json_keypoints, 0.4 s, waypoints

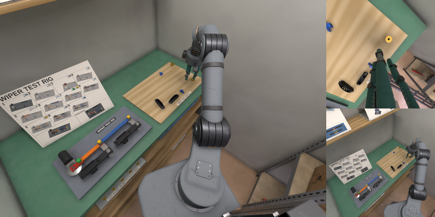R 658 -285 99, 17 -5 -98, 30 -95 10, 42. Camera 10 143 733, 57 -21 -79, -35 -94 0
{"arm": {"points": [637.9, -278.9, 217.1, 649.0, -255.3, 95.9, 667.8, -313.9, 102.0]}}

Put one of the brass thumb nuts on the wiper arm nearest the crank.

{"arm": {"points": [668.0, -335.1, 196.3, 685.2, -312.6, 75.7, 699.1, -372.5, 82.3]}}
